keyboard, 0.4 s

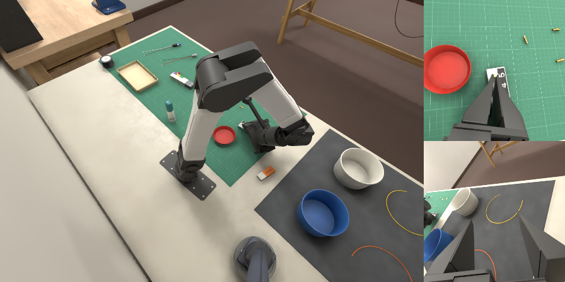R 575 513 38, 8 37 93, 91 35 -22, 75. L 117 601 467, -31 78 54, 87 0 50, 5. Camera 1453, 0 83 55, 100 0 0

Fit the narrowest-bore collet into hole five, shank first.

L> w1 z15
